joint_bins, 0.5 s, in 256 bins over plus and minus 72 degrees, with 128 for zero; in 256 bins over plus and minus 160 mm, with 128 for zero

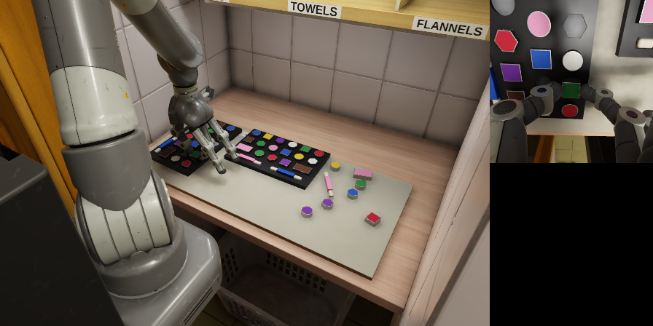R joints -56 23 -30 123 6 45 94, 440 219 48, 0 0 -100, -2 -100 0, 22, tips 0 -24 176, 30 114 165, 0 21 178, -30 114 165. Torso joints 727. Camera -145 -361 647, 64 45 -63, 55 -83 -4

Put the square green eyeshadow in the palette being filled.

128 128 128 128 128 128 128 43 128 124 129 128 127 128 128 133 129 128 127 128 128
